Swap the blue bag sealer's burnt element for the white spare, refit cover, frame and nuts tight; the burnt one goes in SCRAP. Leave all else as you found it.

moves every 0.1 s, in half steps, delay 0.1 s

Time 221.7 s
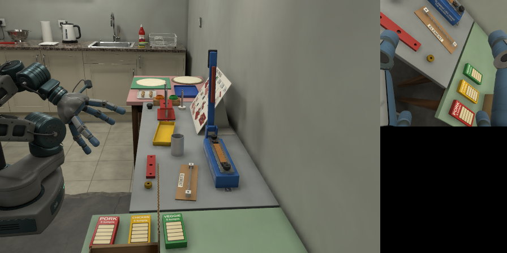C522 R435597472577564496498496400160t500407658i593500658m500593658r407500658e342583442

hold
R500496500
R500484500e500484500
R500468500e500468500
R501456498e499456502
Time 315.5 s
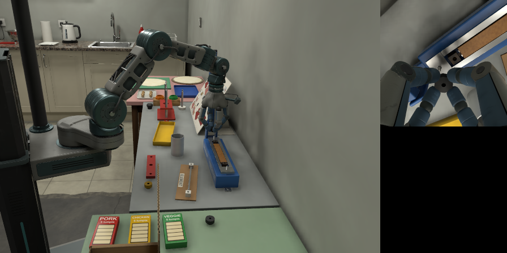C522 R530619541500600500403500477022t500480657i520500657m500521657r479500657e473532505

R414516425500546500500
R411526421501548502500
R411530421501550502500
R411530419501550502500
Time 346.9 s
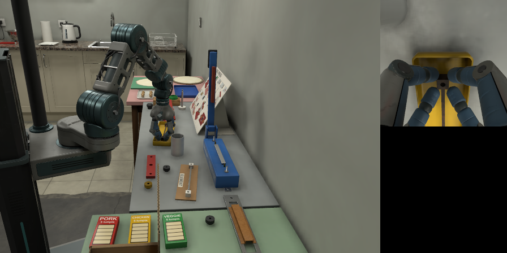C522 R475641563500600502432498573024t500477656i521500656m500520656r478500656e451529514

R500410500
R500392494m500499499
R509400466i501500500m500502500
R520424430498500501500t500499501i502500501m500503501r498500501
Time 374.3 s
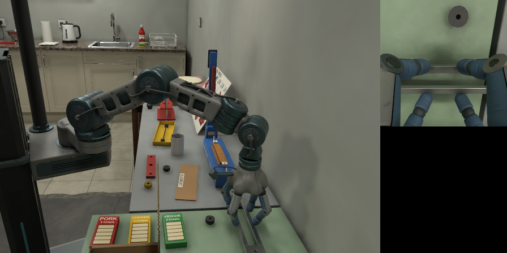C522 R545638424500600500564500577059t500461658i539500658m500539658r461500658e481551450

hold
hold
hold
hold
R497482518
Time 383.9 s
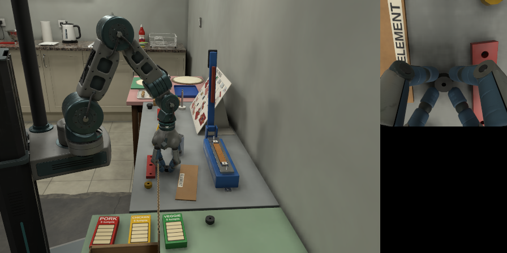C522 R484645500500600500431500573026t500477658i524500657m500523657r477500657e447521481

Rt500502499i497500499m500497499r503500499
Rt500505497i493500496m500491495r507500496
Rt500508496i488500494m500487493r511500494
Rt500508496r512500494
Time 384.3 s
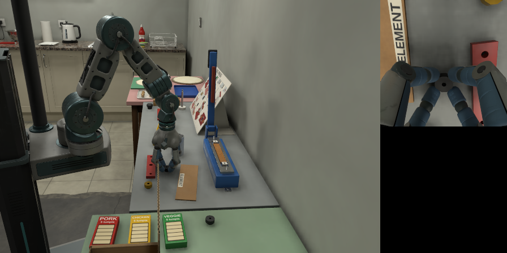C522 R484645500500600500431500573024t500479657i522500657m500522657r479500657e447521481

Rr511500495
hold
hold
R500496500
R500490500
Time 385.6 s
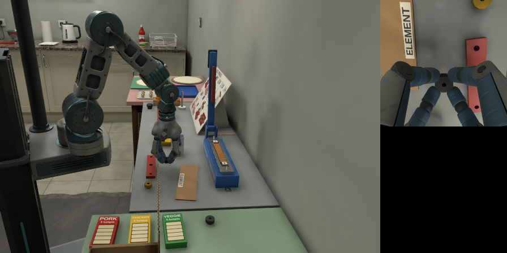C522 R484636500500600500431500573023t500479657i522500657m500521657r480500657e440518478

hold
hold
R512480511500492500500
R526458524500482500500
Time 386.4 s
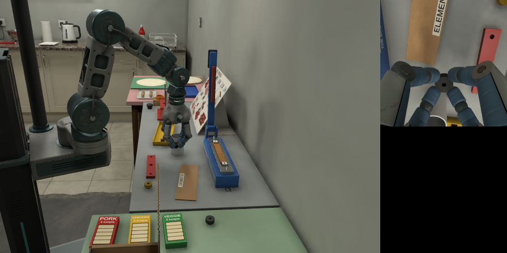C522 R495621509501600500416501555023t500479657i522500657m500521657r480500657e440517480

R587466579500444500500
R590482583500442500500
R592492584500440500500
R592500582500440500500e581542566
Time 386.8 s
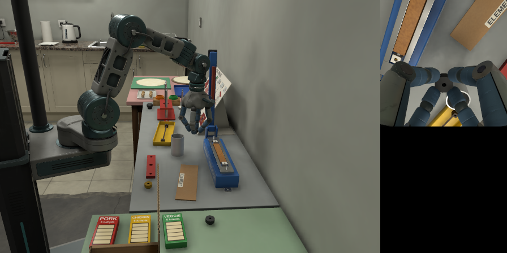C522 R513614526500600500401500515023t500479657i522500657m500521657r480500657e454520490

R589512579499442498500e577548566
R578524571499448498500
R551540548501466498500
R525550522501486498500
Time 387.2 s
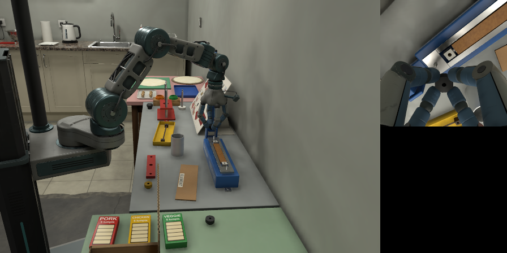C522 R531618542499600499403499475023t500479657i522500657m500521657r480500657e472530505

R507536502501496498500
R502520499
hold
hold
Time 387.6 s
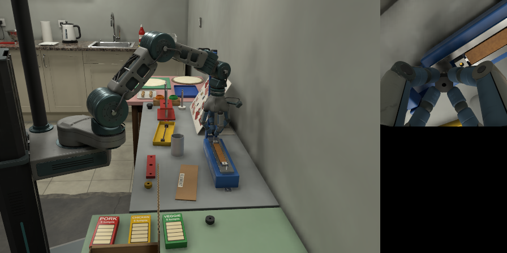C522 R533625543500600500404500471023t500479657i522500657m500521657r480500657e476534508

hold
R498502501
R498504501
R498506501
R500510500
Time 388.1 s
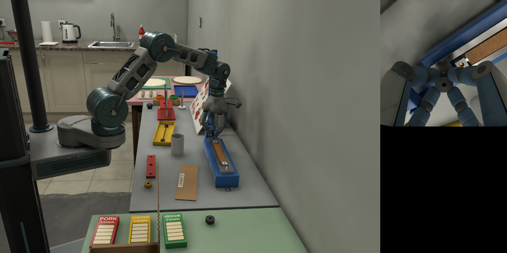C522 R533625543500600500404500472023t500479657i522500657m500521657r480500657e476534508

R500512500
R500512500
R500510500
R500508500
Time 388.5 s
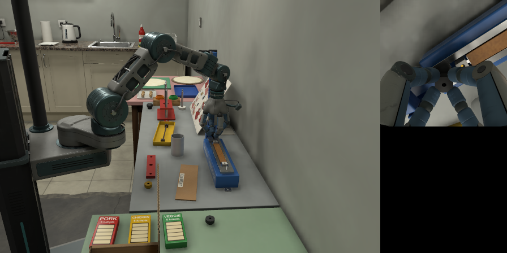C522 R533627543500600500404500472023t500479657i522500657m500521657r480500657e476535508

R500506500
hold
hold
R500500500500522500500t500508497i486501493m501486494r513501493
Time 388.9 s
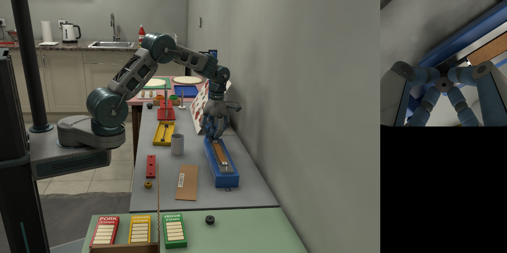C522 R533629543500600500404500472023t500479657i522500657m500521657r480500657e476535508

R499500498500550500500t500511495i481500490m501482491r517500490
R499500498500580500500m501482491r518500490
R500500500500604500500m501482491
R500498500500614500500m501482491e500500500
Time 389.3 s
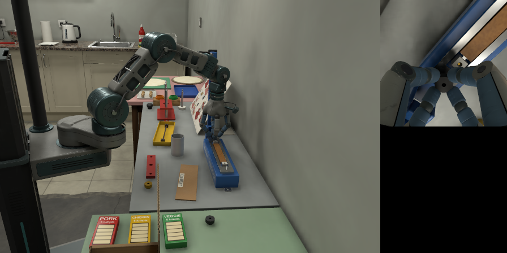C522 R533629543500600500400500506022t500479657i521500656m500521657r480500656e477534509

R500498500500616500500t500511495m501482491
R498500501500616500500m501482491
R498500501500618500500
R498498501500618500500
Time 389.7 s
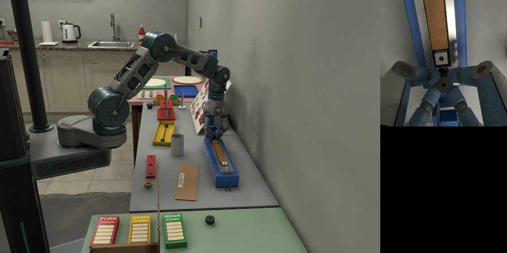C522 R533629543500600500439500579022t500479657i521500656m500520657r480500656e477534509

R500500500500616500500
R500500500500616500500e500500500
R498498501500618500500
R498498501500618500500
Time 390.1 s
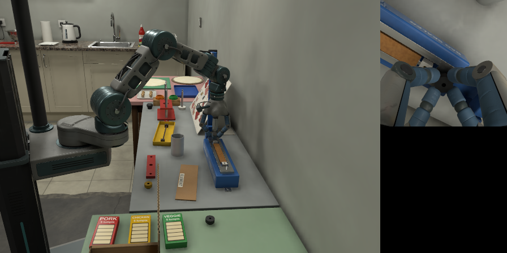C522 R533629543500600500521500598022t500479657i521500656m500520657r480500656e477533510

R500500500500616500500
R500500500502616499500
R500500500502618499500
R500498500500618500500
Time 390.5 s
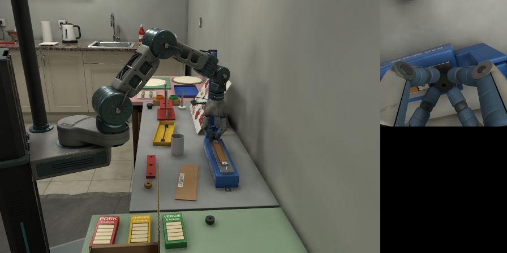C522 R533629543500600500588500547022t500479657i521500656m500521657r480500656e477531511

R500498500500608500500e501498502
R500500500500568500500
hold
R501498502500504500500
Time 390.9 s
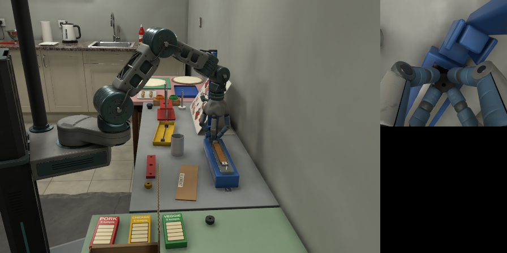C522 R533629543500600500597500477022t500479657i521500656m500521657r480500656e477531512

hold
hold
R500496500500494500500t500509496i486500493m501486493r514500493
R501494502500482500500t500503499i495500498m500495498r505500498
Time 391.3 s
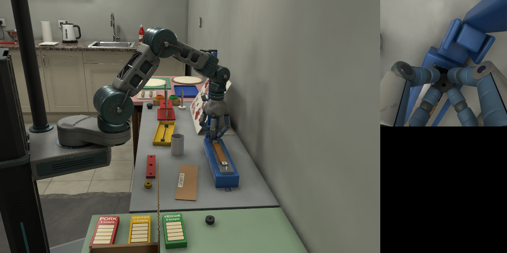C522 R533629543500600500597500475022t500479657i521500656m500521657r480500656e477531512

R501494502500458500500t500499500i501500500m500501500r499500500
R500494500500432500500t500497500i503500500m500503500r498500500
R500496500500410500500
R500500500500398500500
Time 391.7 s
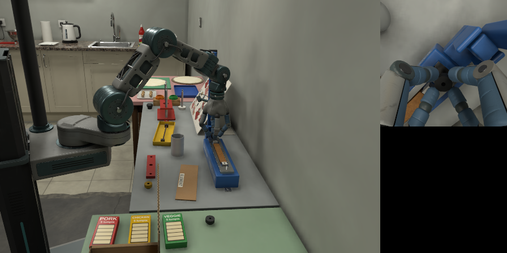C522 R533628543500600500599500513027t500477657i523500657m500523657r477500657e477531511

R498502501500392500500i499500500
R498500501500392500500i499500500e498508492
R500500500500392500500
R500500500500392500500r500500499
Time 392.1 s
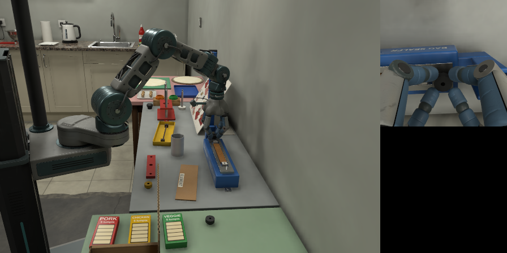C522 R533628543500600500560500580029t500476657i523500657m500524657r477500657e477532510

R500500500500392500500
R500500500498392501500i501500500r499500500
R499500498498392501500t500499500
R500500500500392500500m500501500
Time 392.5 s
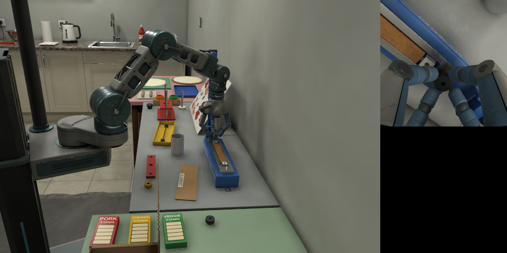C522 R533628543500600500484500599029t500476657i523500657m500524657r477500656e477533510

R500500500500392500500i501500500r499500500e498508494
R500500500500392500500i501500501r499500501
R500500500500392500500i501500501r499500501
R501500502500392500500r499500501
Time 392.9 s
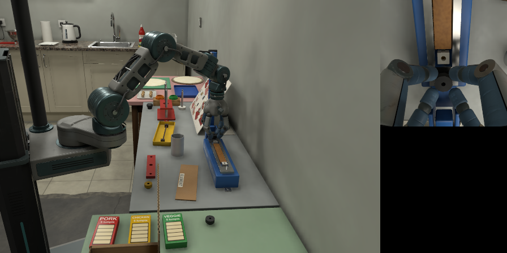C522 R533628543500600500418500557031t500475657i525500657m500525657r475500657e477534509

R500500500500392500500t500499500i501500500
R499500498500398500500
R499502498500426500500
R500504500500458500500
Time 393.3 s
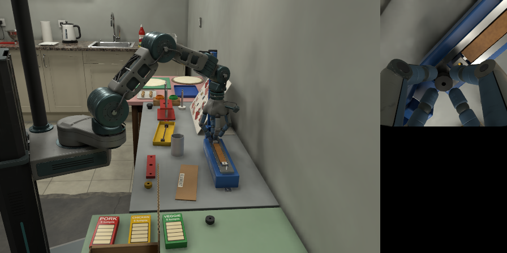C522 R533628543500600500401500485031t500474657i526500657m500525657r475500658e477534509

R500502500500482500500
R500500500
hold
hold
R500500500500506500500t500504500i495500500m500496500r505500500e499506496
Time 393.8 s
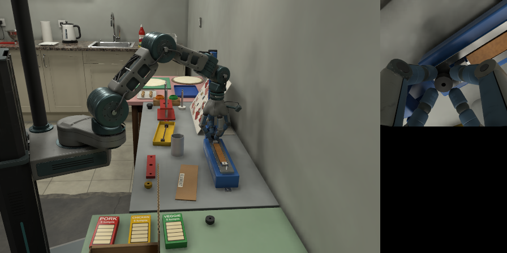C522 R533629543500600500404500472031t500474657i526500657m500525657r475500658e477534509

R500500500500518500500
R500500500500542500500t500504500r505500500
R500500500500568500500t500504500i495500500m500496500r501500499
R500500500500592500500t500502499i496500498m500497499r505500498
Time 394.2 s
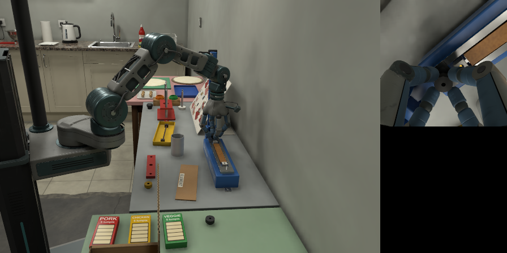C522 R533629543500600500401500487025t500478657i522500658m500522657r478500658e477535508

R500500500500606500500t500506497i488500494m500489495r512500494
R500502500500610500500t500511494i482500490m500482490r520500490
R500500500500612500500t500512494i481500490m500481490r520500490e500500500
R500500500500612500500t500511495m500482491
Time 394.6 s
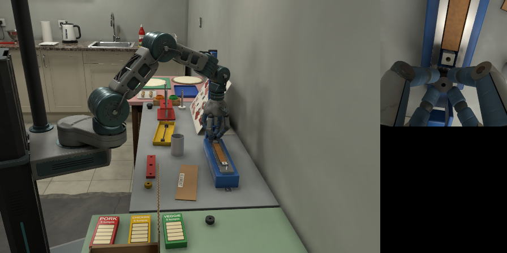C522 R533629543500600500418500558022t500479657i520500657m500520657r479500657e477534509

R500498500500612500500
R500498500500612500500
R500500500500612500500
R500500500500612500500
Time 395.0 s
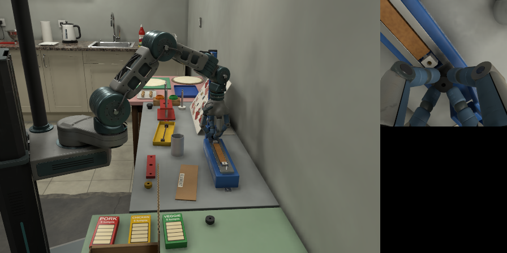C522 R533629543500600500488500599021t500480656i520500657m500520657r480500657e477533510

R498498501500610500500e498496501
R498498501500610500500
R500500500500612500500
R500500500500612500500
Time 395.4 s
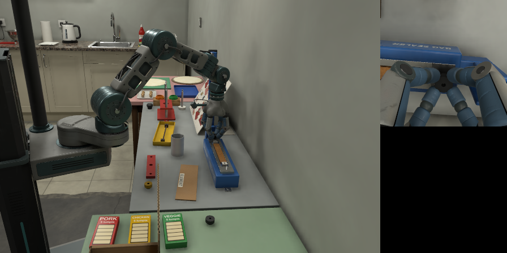C522 R533629543500600500565500576021t500480656i520500657m500520657r480500657e477532510

R498498501500612500500
R500498500500612500500e500500500
R500500500500604500500
R498500501502566499500
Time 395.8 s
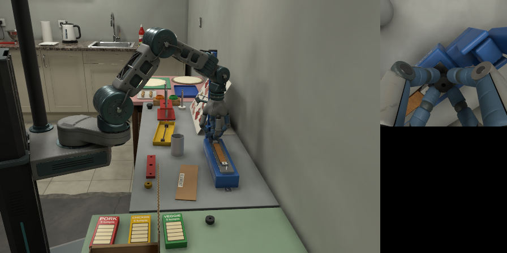C522 R533629543500600499600500503021t500480656i520500657m500520657r480500657e477531511

hold
hold
hold
R500496500500492500500t500505498i490500496m500491496r510500496
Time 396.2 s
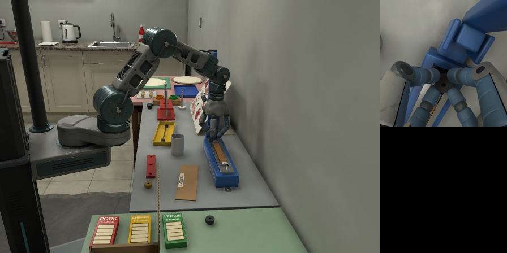C522 R533629543500600500597500474021t500480656i520500657m500520657r480500657e477531511

R500494500500482500500t500499500i501500500m500499500r501500500
R500494500500458500500t500498500i502500500m500502500r498500500
R500494500500432500500t500498500i502500500m500503500r498500500
R498496501500410500500r498500499
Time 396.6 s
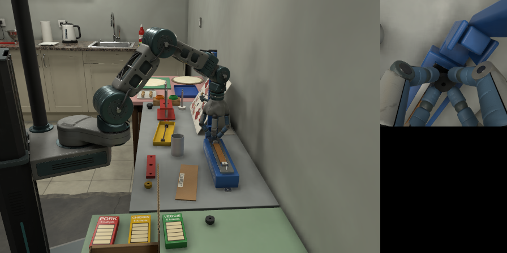C522 R533629543500600500599500490025t500478657i522500657m500522657r478500658e477531511

R500500500500398500500
R500502500500392500500
R500500500498392501500i501500500r499500500
R500500500498392501500t500499500i502500500m500501500
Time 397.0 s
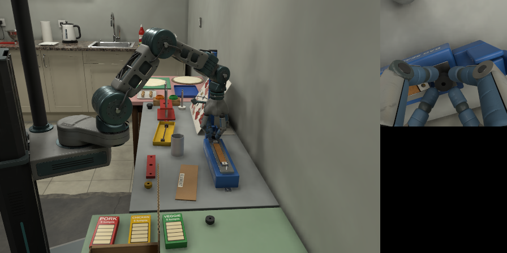C522 R533628543500600500581500558028t500477657i523500657m500524657r476500657e477531510

R500500500500392500500t500498500r499500500e500510494
R500500500500392500500m500501500r499500500
R500500500500392500500i501500500
R501500502500392500500m500501500
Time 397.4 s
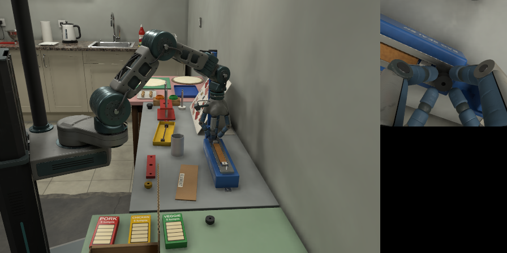C522 R533628543500600500514500599030t500475657i525500657m500525657r475500657e477533510

R500500500500392500500
R499500498500392500500
R500500500500392500500
R500500500500392500500e498508494
